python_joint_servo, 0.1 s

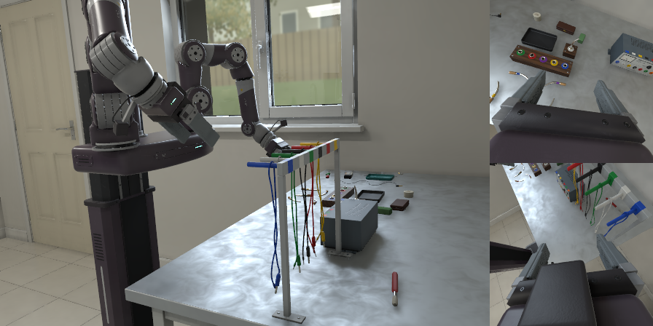R joints 40 25 17 86 -137 -76 50, 444 -323 1152, 24 66 -71, 94 -34 0, 94. L joints 58 -1 81 94 124 49 9, 354 396 961, 79 8 -61, 13 -99 3, 94. Torso joints 788. Base. Camera 958 -1003 1243, -50 85 -18, 86 50 -6
right.servo_j([0.707, 0.433, 0.301, 1.496, -2.397, -1.332, 0.866])
right.gripper.move(0.094)
left.servo_j([1.015, -0.020, 1.418, 1.639, 2.163, 0.855, 0.150])
left.gripper.move(0.094)
torso.move(0.788)
base.move(0.000, 0.000, 0.000)

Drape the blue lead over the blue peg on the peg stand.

finish()
